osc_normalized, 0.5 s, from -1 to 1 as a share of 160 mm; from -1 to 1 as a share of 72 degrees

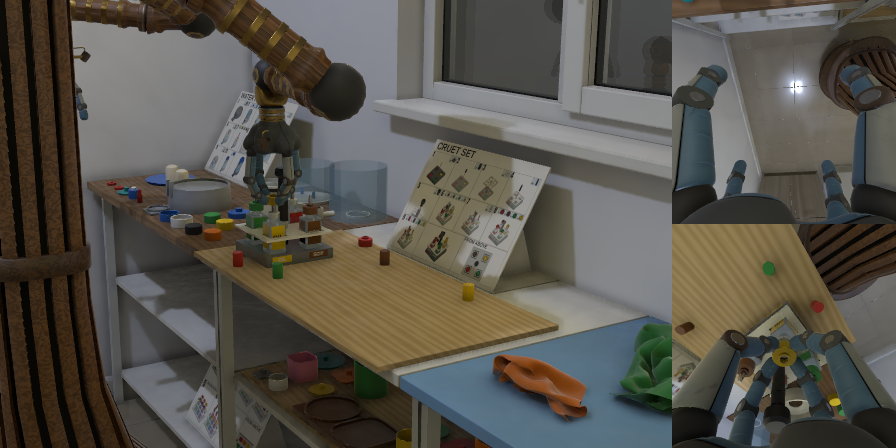R 454 -7 170, 0 0 -100, -13 99 0, 29, tips 0 -24 178, 25 0 177, 0 25 178, -24 0 177. L 111 655 309, 0 0 -100, 66 -75 0, 195, tips 0 110 179, 110 0 179, 0 -110 179, -110 0 179. Base. Camera -548 -2062 698, 48 84 -25, 87 -49 0

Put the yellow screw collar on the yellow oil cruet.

[-0.004, -0.001, -0.070, 0.000, 0.000, 0.000, 0.86, 0.000, 0.000, 0.000, 0.000, 0.000, 0.000, 0.000, 0.000, 0.000, 0.000, 0.000, 0.000, 0.000, 0.000, 0.000, 0.000, 0.000, 0.000, -1.00, 0.000, 0.000, 0.000, 0.000, 0.000, 0.000, 0.000, 0.000, 0.000, 0.000, 0.000, 0.000, 0.000, 0.000, 0.000]
